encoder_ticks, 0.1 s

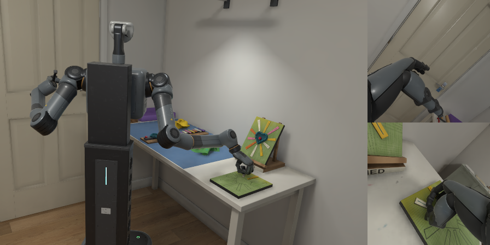R joints -44 13 43 105 3 -71 77, 5 -688 16, 0 -1 -100, -46 -89 1, 0, tips 17 40 106, 24 49 107, 6 44 71, -13 40 63. L joints -51 15 46 141 -95 22 -134, 365 425 379, 91 -40 -12, -41 -91 -10, 96, tips 17 13 122, 29 -106 123, 6 -107 125, -18 -107 121. Torso joints 682. Camera -1472 -352 683, 96 0 -27, 3 -100 8
1543,2194,2538,3241,2082,1243,2929,0,17,40,106,24,49,107,6,44,71,-13,40,63,1472,2220,2573,3650,972,2298,524,96,17,13,122,29,-106,123,6,-107,125,-18,-107,121,682

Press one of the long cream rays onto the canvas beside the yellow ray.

1546,2196,2535,3231,2086,1242,2927,0,18,44,105,23,45,106,6,44,68,-13,40,60,1471,2221,2576,3656,963,2299,536,96,17,13,122,29,-106,124,6,-107,125,-18,-107,121,681
